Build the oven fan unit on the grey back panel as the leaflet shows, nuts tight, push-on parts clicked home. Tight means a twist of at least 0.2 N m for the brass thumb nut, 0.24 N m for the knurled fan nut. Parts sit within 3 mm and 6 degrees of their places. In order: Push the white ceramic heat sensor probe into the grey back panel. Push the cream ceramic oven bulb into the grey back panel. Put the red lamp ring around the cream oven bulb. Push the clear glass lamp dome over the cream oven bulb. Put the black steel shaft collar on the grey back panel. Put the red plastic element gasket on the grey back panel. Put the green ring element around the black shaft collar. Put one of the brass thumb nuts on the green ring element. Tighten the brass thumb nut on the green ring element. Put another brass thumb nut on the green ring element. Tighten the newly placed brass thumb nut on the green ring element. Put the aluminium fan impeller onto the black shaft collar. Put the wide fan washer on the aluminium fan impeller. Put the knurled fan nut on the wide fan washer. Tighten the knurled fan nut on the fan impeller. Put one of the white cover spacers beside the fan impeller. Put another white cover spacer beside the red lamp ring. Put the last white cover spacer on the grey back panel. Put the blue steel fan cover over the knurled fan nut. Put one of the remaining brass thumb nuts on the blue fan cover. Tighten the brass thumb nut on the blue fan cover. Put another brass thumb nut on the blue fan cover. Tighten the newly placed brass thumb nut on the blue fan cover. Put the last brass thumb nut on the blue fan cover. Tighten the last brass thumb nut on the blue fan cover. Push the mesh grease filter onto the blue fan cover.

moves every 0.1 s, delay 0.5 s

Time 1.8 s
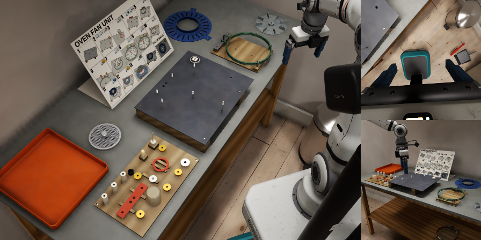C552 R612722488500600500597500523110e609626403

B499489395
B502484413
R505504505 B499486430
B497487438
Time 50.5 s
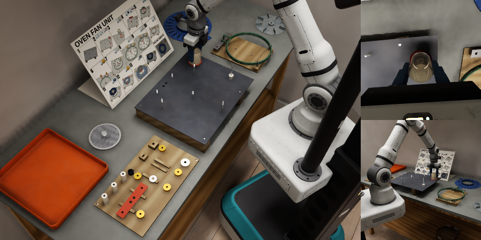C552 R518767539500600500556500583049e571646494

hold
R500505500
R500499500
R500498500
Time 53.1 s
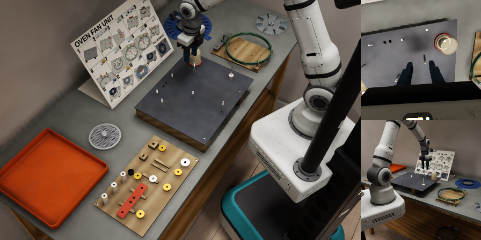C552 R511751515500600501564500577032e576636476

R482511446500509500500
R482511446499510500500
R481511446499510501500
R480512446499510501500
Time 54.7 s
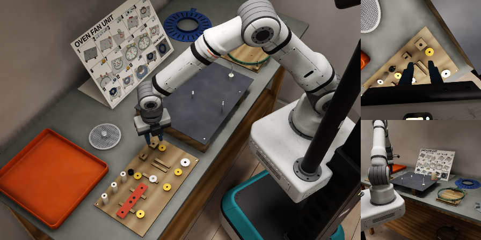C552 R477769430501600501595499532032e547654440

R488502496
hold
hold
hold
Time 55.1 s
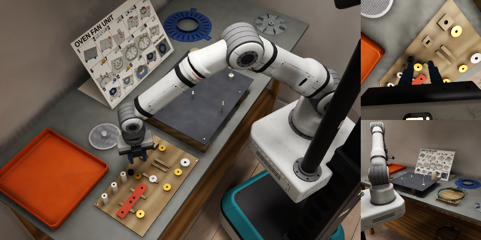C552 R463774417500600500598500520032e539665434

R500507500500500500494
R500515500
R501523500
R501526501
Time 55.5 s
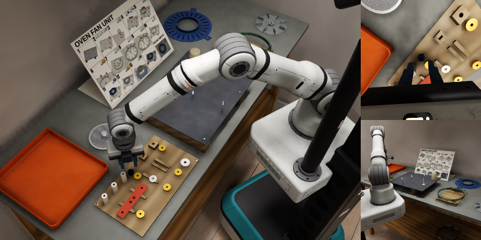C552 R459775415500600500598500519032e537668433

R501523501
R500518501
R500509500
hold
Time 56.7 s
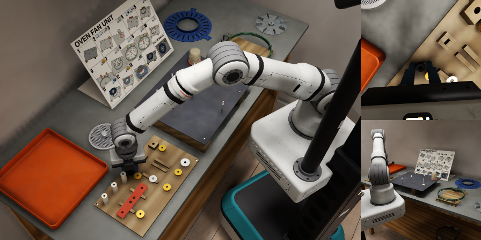C552 R460787415500600500598500519019e533674433

R501480503
R509470514
R519468527
R527469538
R531472543
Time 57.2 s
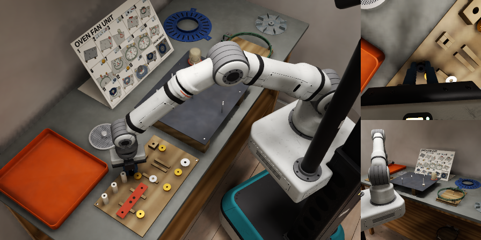C552 R460785415500600500598500519019e534674433

R533476545500500499500
R534479546
R535482548
R535483548
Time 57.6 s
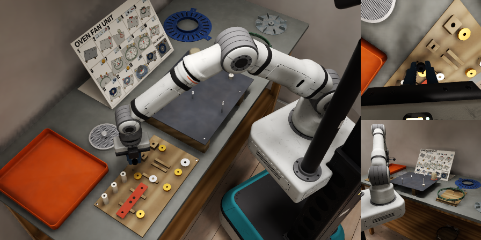C552 R466774424499600500598501519019e541661438

R535485548
R535486548
R535487549
R535488549
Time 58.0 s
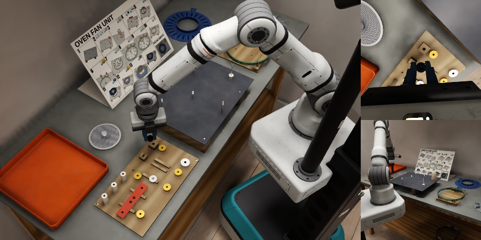C552 R480766442500600500598500519019e552648448

R535490549
R534491548
R532494545
R528496540
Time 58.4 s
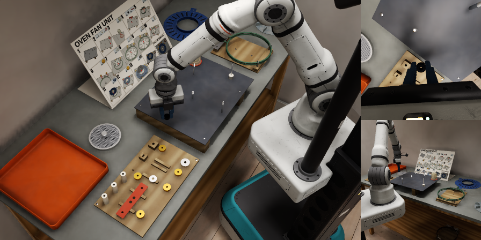C552 R496759464500600500598500519019e564639456

R522500530
R515501521
R508502510
R502500504
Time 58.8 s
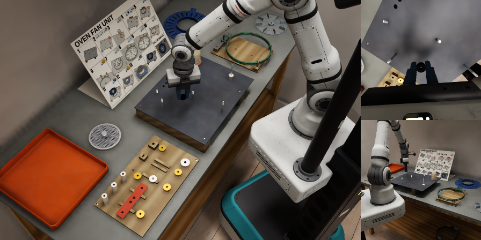C552 R508756480500600499598500519019e574634463

hold
hold
hold
R499506500
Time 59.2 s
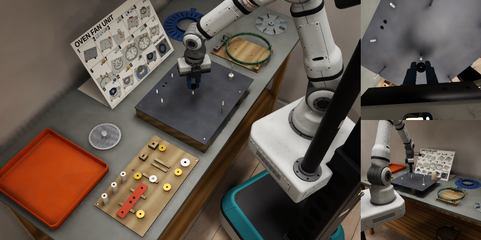C552 R515757489500600500598500519019e578633467

R499511500
R499514501
R499512501
R499509500
R500507500
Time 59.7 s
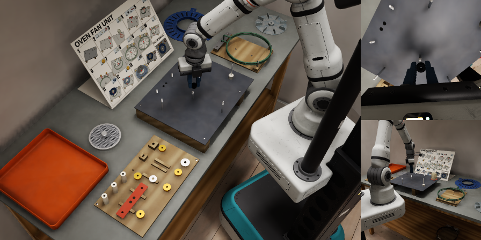C552 R515758489500600500598500519019e578633467

R500506500
R500506500
R500507500
R500509500
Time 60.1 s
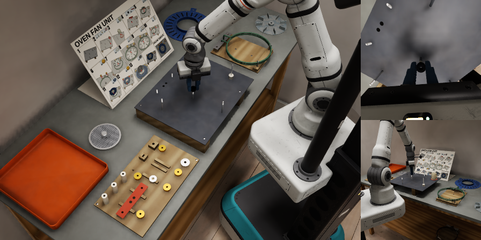C552 R515762489500600500598500519019e574635468

R501512500
R500515500
R500514500
R500511500
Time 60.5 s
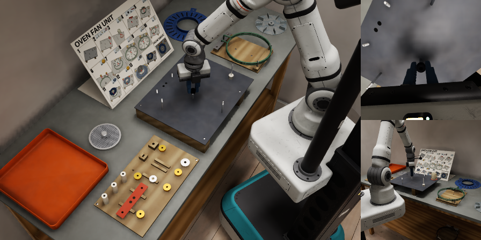C552 R514765489500600500598500519019e572636469

R500507500
R500505500
hold
hold
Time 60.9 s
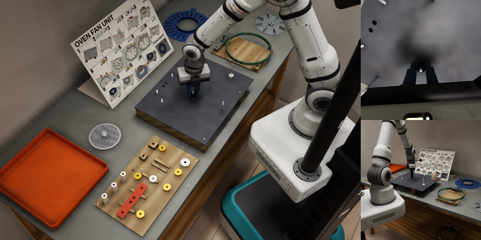C552 R514771490500600500598500519019e569638470

hold
R501500499500500500511
hold
hold
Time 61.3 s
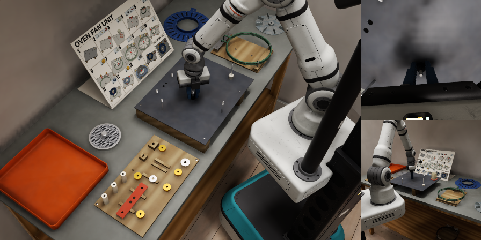C552 R514773490500600500598500519019e567639471

R500499500
hold
hold
hold
R500490500
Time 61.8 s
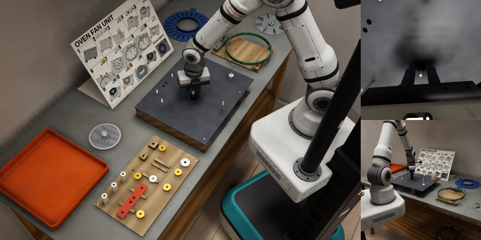C552 R515773489500600500598500519030e567639471

R499479499
R498472495
R495474488500500500512
R487479475500502500500
R481485462500505500500
R477492452500508500500
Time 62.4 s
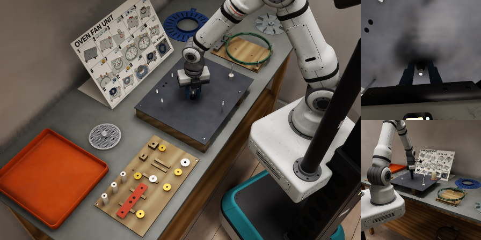C552 R514769489500600500598500519030e570638470

R475497449500511500500
R475501449499512500500
R475504449499512500500
R475506449499512500500
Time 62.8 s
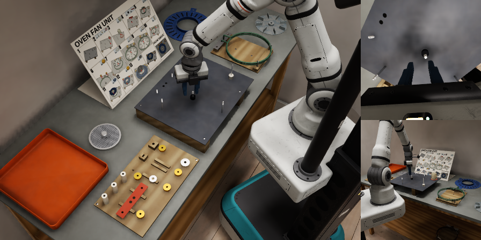C552 R509760478500600500599500515042e573635464

R474507449500512500500
R475508449500512500500
R475509449500512501500
R475510449499512501500
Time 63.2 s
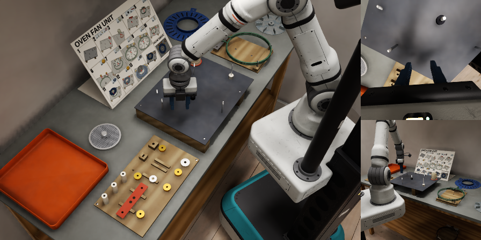C552 R498760458500600500600500499042e567637456

R475511450499512501500
R475512450499512500500
R476513450500512500500
R476514450500512500500
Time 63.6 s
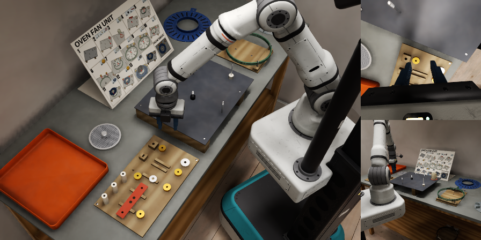C552 R488764437500600501598500482042e559643446

R476515450500512501500
R476517451499512501500
R476518453499512501500
R479518458499510500500
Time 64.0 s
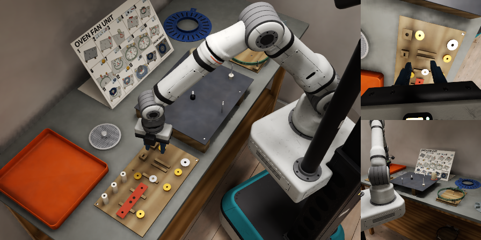C552 R479768420501600500595500468042e550652437

R482517464500509500500
R487515473500506500500
R491512482
R496507491499501501500
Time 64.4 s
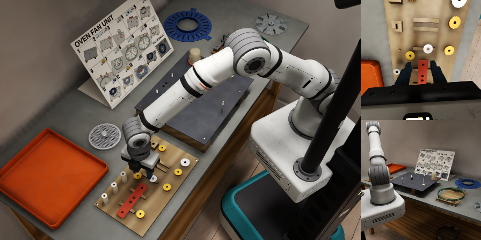C552 R469774401500600500588500452042e542664426

hold
hold
hold
hold
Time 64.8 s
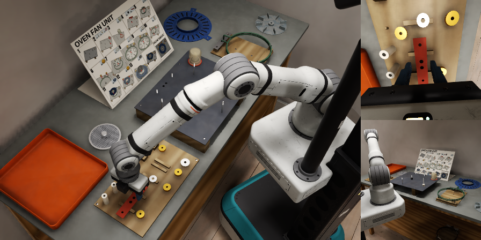C552 R463781389501600501583500445042e537675419

R500504500
R500509500
R500512500
R500511500
hold
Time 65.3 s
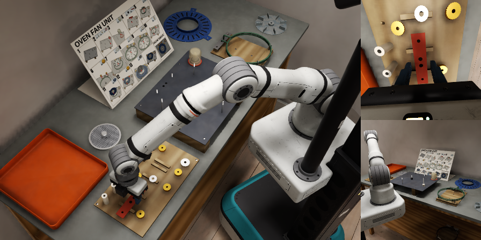C552 R462781388500600500583500444042e537675419

hold
hold
R501500500500500500475
hold
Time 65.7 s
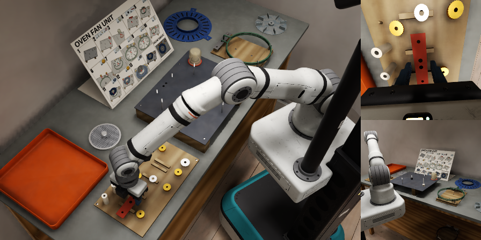C552 R462785388500600500583500444042e536677419

R500500500
hold
hold
hold
hold
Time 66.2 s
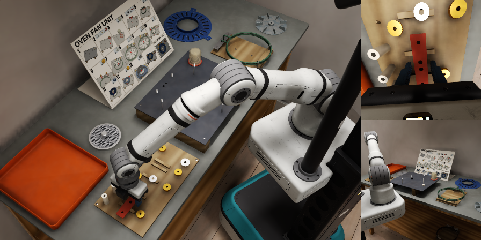C552 R463786388500600500583500444042e536678419

hold
R501490502
R502480506
R504469519
R508466533
R510464544
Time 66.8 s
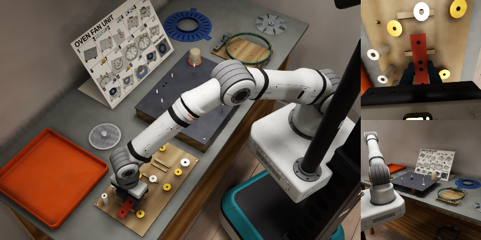C552 R462786388500600500583500444029e536678419

R512466549
R512470551
R513472553
R513474554
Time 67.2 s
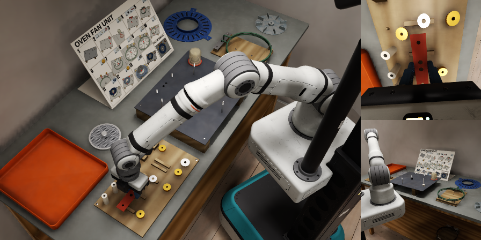C552 R465774397500600500583500444029e539669423

R513475554
R513478555
R513480556
R514482557
